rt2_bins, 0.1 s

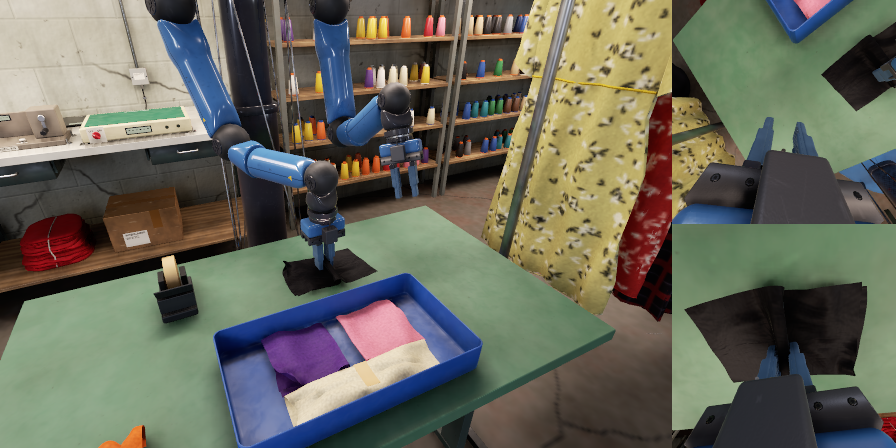R 524 -7 17, 0 0 -100, 6 -100 0, 17. L 540 212 169, 37 0 -93, -66 -70 -26, 30. Base. Camera 1226 -292 548, -79 36 -49, 42 91 -1

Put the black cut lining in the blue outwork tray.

0 131 128 128 128 128 128 217 128 128 128 128 128 128 173 128 128 128
